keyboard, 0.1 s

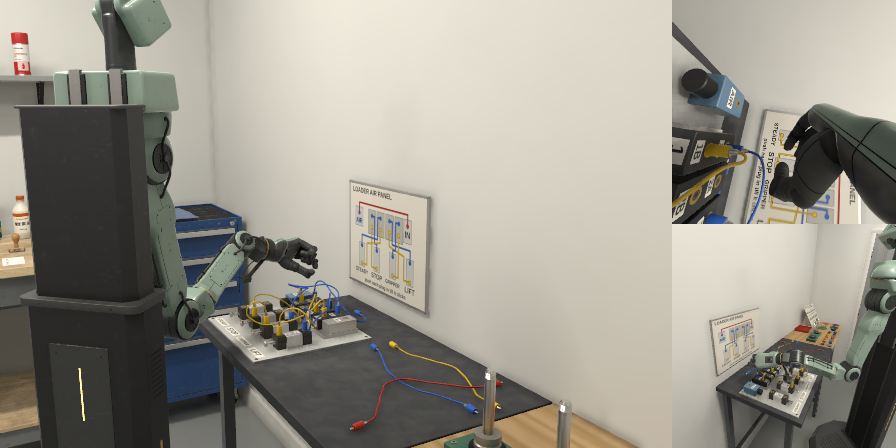R -60 513 1911, 88 47 -8, 18 -18 97, 12, tips 22 34 129, 23 78 131, 8 52 89, -13 48 80. Base. Camera 651, 0 19 98, 100 0 0

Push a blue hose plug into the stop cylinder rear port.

> d16 r11 s2 i7 e2 j6 x1
